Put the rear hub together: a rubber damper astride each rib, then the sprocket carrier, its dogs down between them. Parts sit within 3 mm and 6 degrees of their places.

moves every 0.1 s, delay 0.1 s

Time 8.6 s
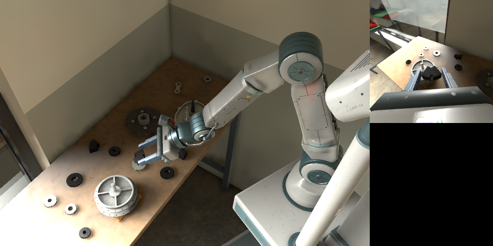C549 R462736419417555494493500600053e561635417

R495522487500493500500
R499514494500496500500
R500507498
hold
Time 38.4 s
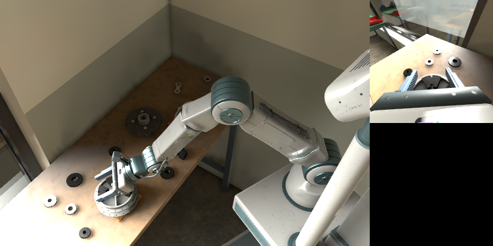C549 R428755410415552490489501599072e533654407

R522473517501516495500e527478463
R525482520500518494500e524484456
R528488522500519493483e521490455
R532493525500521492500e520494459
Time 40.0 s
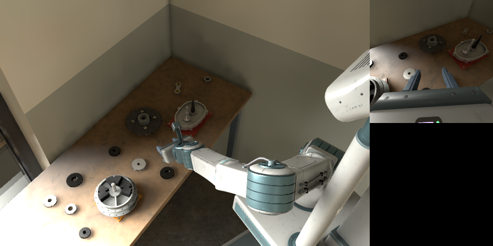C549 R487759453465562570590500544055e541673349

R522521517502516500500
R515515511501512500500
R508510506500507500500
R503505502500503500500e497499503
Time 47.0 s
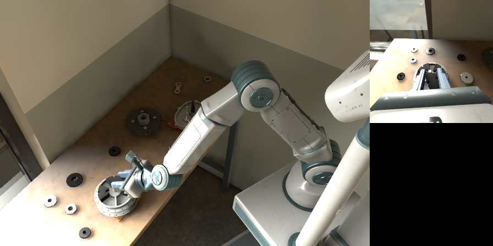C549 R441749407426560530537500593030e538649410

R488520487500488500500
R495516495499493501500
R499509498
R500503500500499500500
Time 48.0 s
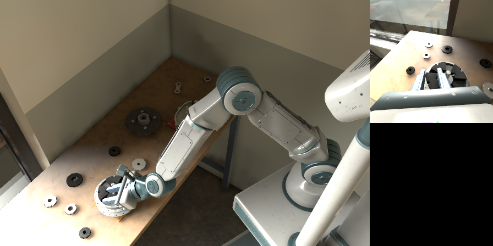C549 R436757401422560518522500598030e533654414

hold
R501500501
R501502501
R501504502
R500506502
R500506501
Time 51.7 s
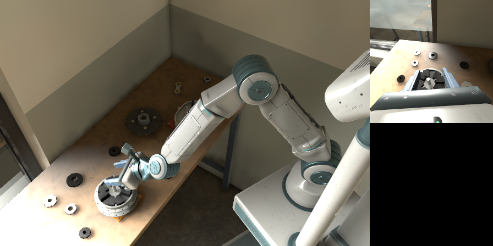C549 R443746421425558532540500592080e543646417

R518511560501514501500e500502513
R519512559500513501500
R519513559500513501500
R519515559501513500500
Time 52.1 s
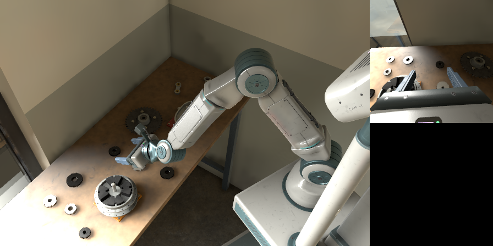C549 R451750447433557547558500582080e543648425

R518515558501512500500
R518514558501512501500
R518514557501512501500
R516513549501510501500
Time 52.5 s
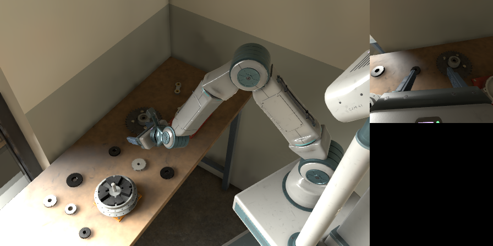C549 R459757472442556560572500570080e541652434

R513510540500508500500
R509507528500506500500e497506507
R506504516500504500500
R502501506
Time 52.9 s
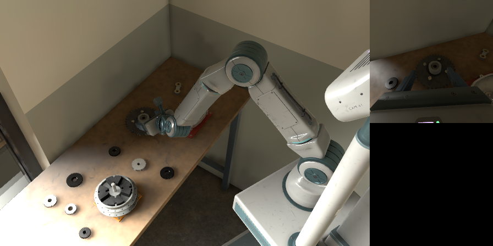C549 R465761488449555566579500561080e540655439

R501500503
hold
hold
hold
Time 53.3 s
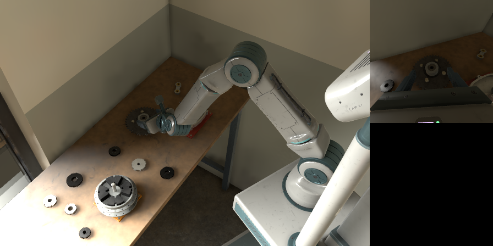C549 R465761489450555566579500561080e540655439

hold
R500500499
R499500499
hold
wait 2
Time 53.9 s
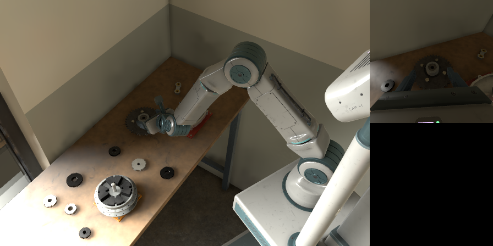C549 R465761489450555566579500561080e540655439

R497500504501500500482
R494501509
R491503514
R489505517
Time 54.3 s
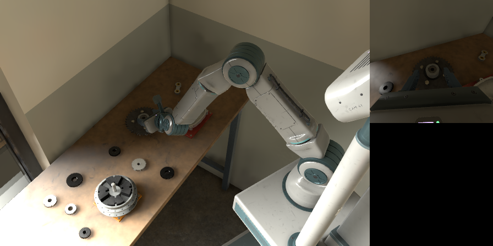C549 R462762492450555567580499561062e539657440

R489510516
R490514513500500501500
R494516508
R498515504
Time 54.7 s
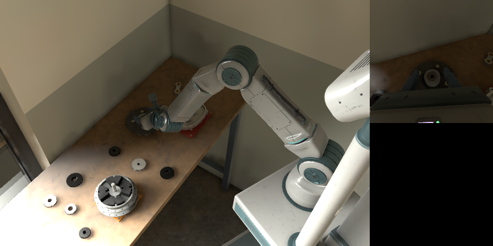C549 R458767498449555567580500561062e535663445

R500511501
R501506500
R500503499
hold
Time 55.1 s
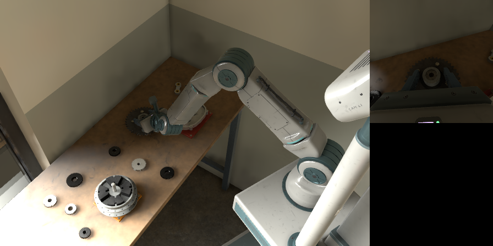C549 R458771498449554567580500561062e534666446

R500500500
R500500500500500500471
hold
R500500500
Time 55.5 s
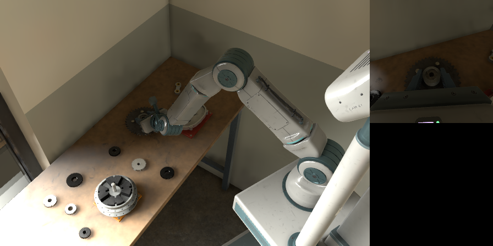C549 R458771498449554567580500561045e534666446

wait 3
R500494500
R500488499500499500500
R500478494500496500500
R500473486501491501500
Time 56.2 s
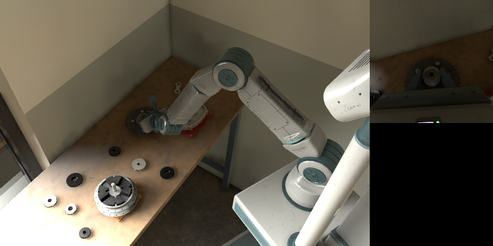C549 R458769498449555566579500562045e536663445

R500471478501487501500
R500473473500486501500
R499474469501485501500
R499476468501485501500e518482494
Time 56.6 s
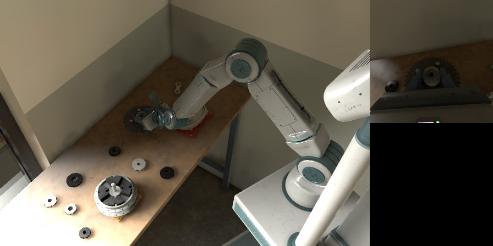C549 R458758488437555554565500576045e545653444

R499477466500485501500e519483496
R500478465500485500500e521487502
R500479464501485500500e521488503
R499480464500485501500
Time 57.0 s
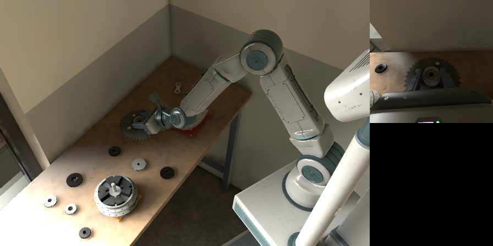C549 R457750473426555539546500589045e554647444

R498481462500485501500e517492504
R499483463500486501500e515494504
R500487466500488501500
R500490472500490501500
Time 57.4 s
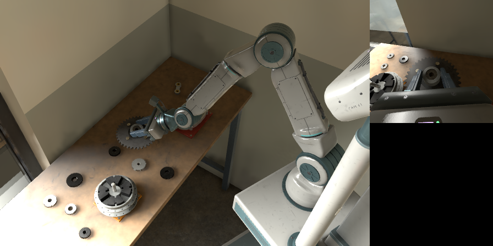C549 R456743457420555522526500597045e561644445

R500494480500493501500
R500496488500496501500
R500497494
hold
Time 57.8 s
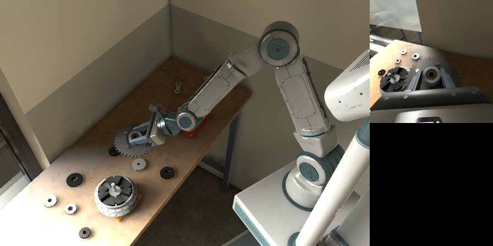C549 R456742449418555514517500599045e562643445

hold
hold
hold
R498497495
R496497488
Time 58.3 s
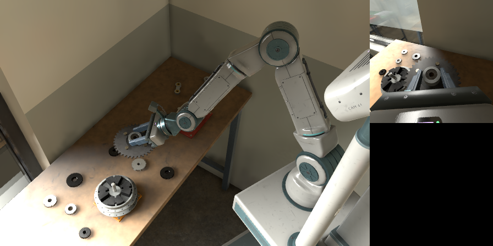C549 R455742449418555514517500598045e561643444

R491498478
R488498471
R486498466501500501500
R486497465
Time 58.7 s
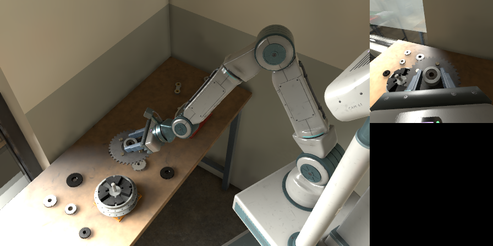C549 R451742439418555515517500598045e555643437

R485497465
R485497465
R486498466
R487498467500500501500
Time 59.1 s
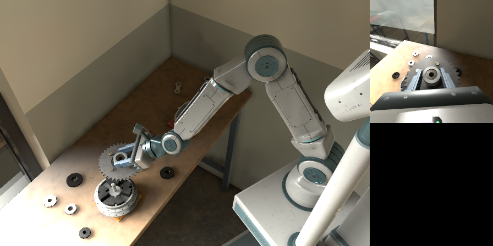C549 R443742424418555515517499598045e548645428

R489500472
R491501478e489505484
R495501488e492504490
R499502494e495504497
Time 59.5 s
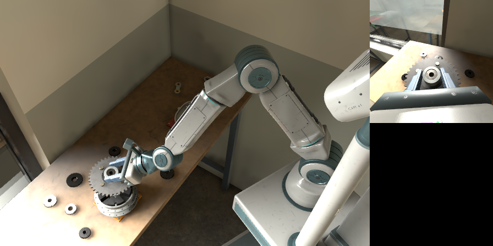C549 R438743413417554515518500598045e543647422

hold
hold
hold
hold
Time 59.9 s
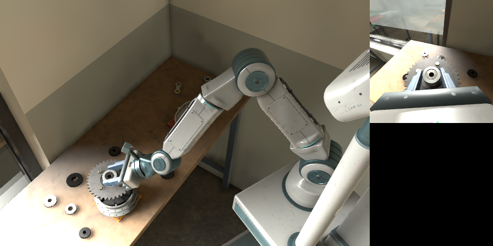C549 R438744412417554515518500598045e542647423

hold
hold
hold
R502496500
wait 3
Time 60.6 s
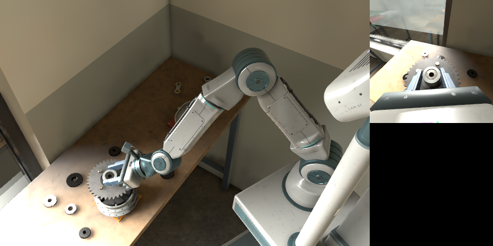C549 R438744412417555515518500598045e543647422

R501498500
R502500499500501501500
R503501498
R503502498
R502502499
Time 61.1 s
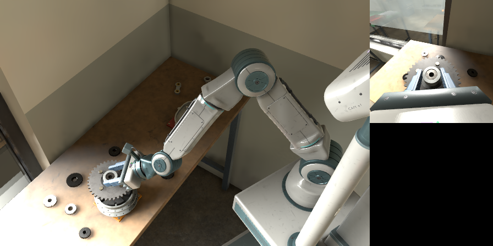C549 R438745412417554516518500598045e542648422

R502503500
R502503500
R501503500
R501503500
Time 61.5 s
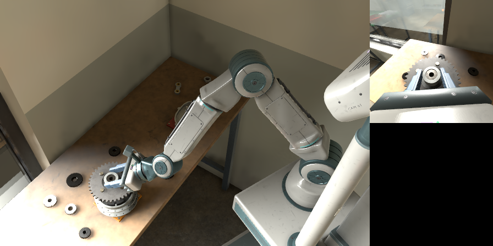C549 R439747412417554516518500598045e540649423

R501503500
R501502500
R501503500
R501503500
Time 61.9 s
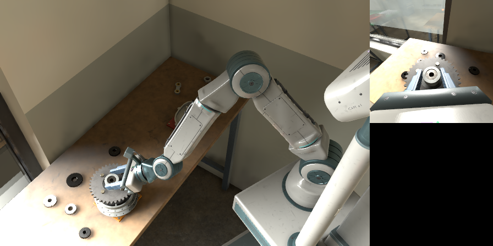C549 R439750412417554516518500598045e539651424

R501503499
R501503500
R501503500
R501503500
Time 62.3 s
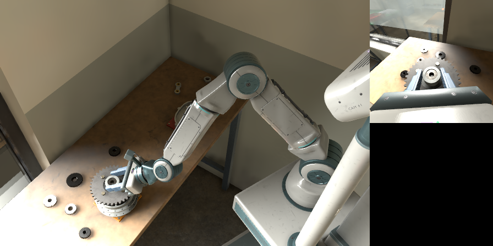C549 R439752412417554516518500598045e537652425

R501502500
R501502500
R501503500
R501503500
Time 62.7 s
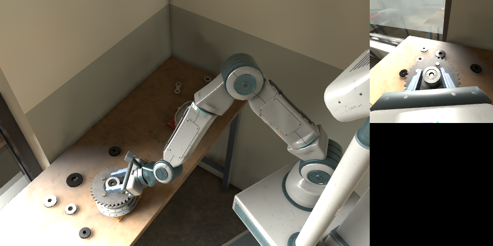C549 R439754412417554516518500598045e536654426

R501503500
R501503500
R501503500
R501502500
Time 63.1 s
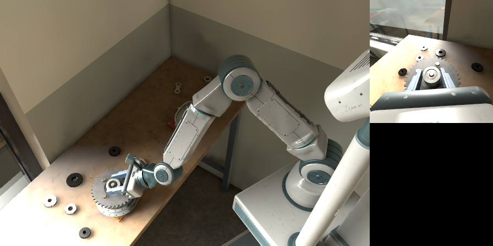C549 R439757412417554516518500598045e534656426

R501502500
R501505500
R501507500
R500498500500500501500
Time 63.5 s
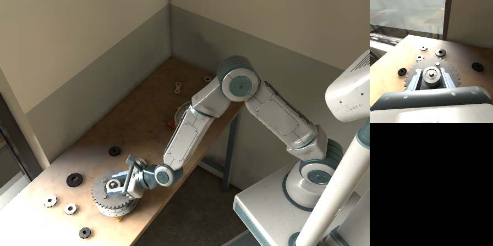C549 R439757412417553516518500598045e534656427

R500498500500500500500
hold
hold
hold
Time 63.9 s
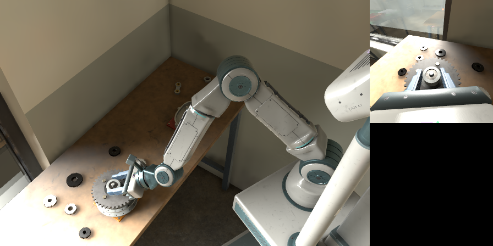C549 R439757412417553516518500598045e534656427

R501498500
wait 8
R501499500500500500523
hold
R501501500
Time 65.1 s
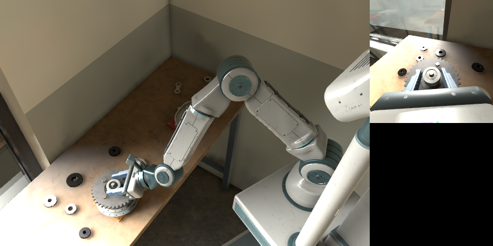C549 R439757412417553516518500598068e534656427

hold
R500500500
R500495500
R501489500
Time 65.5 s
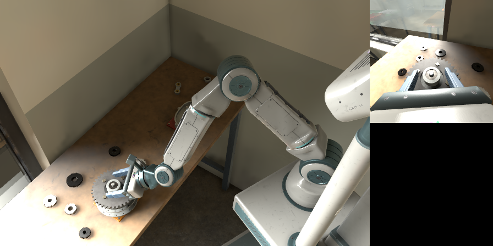C549 R439757412417553516518500598068e534656427

R503479500
R506471499
R511468498
R517470497
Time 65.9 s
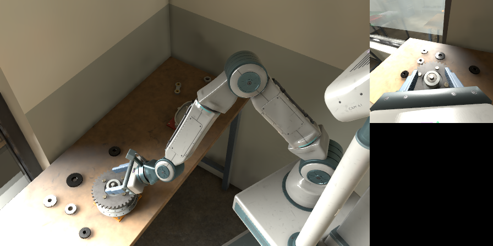C549 R440747411417553516518500598068e542648424

R523474496
R528480495
R527488496
R523495497
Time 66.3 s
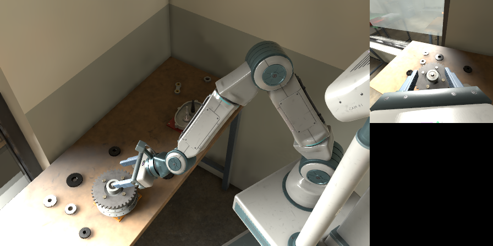C549 R451737409417553516518500598068e554639420

R515498497
R509499498
hold
hold
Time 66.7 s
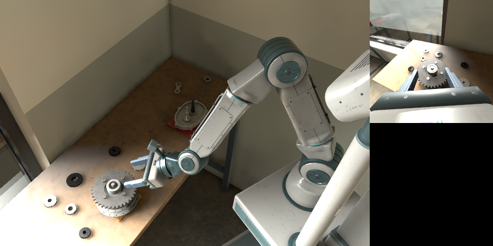C549 R457736408417553516518500598068e557637419

hold
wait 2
R500501500
hold
hold
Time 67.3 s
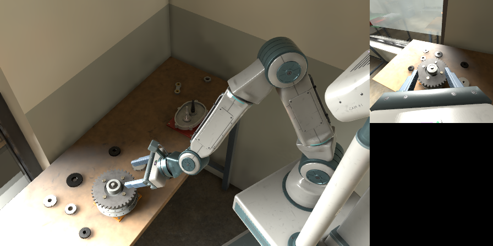C549 R457737408417553516518500598068e557637420

hold
hold
hold
hold
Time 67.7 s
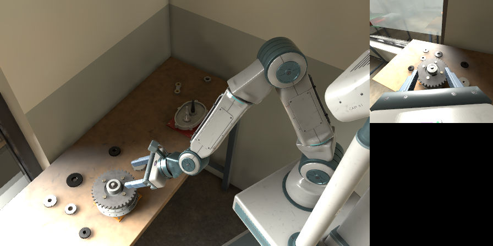C549 R457737408417553516518500598068e557637420

hold
hold
hold
hold
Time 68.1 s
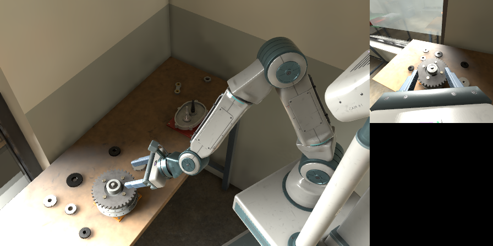C549 R457737408417553516518500598068e557637420

done
